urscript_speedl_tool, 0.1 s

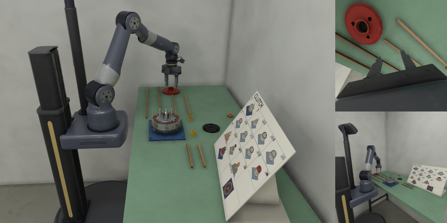R 20 562 1512, -1 100 -2, 84 0 -55, 54. Base. Camera 653, 0 44 90, 100 0 0

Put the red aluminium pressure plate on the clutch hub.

speedl(in_tool([0.182, -0.131, 0.046, -0.02, 0.00, 0.11]), a=5)
rq_move(129)
set_base([0.000, 0.000, 0.00])
